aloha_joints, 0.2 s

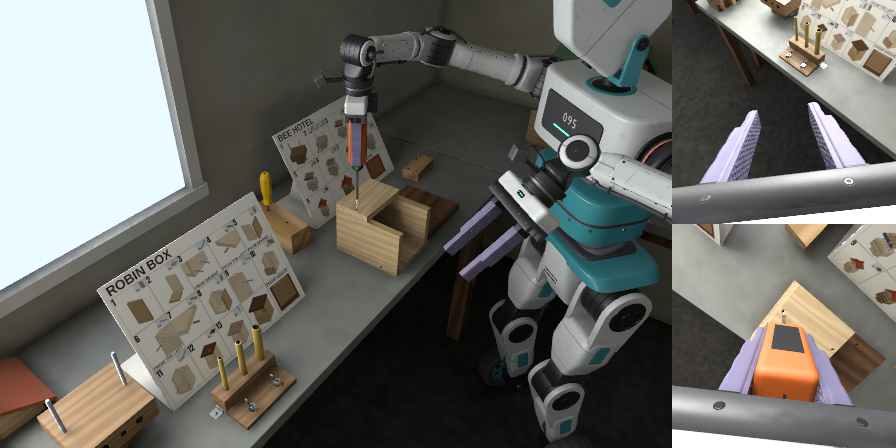R joints 106 21 -91 56 -80 103 57, 580 -176 318, -1 0 -100, -36 -93 0, 42. L joints 128 68 -109 127 -108 72 62, 517 280 355, 70 0 -71, 0 -100 0, 59. Torso joints 403. Base. Camera 890 928 985, -18 -77 -61, -97 23 -1
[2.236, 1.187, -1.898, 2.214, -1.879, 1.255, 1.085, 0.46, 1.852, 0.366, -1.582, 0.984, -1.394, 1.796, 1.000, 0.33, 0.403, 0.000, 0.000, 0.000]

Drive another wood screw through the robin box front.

[2.236, 1.188, -1.898, 2.215, -1.879, 1.256, 1.085, 0.46, 1.853, 0.366, -1.582, 0.986, -1.394, 1.796, 1.001, 0.25, 0.403, 0.000, 0.000, 0.000]
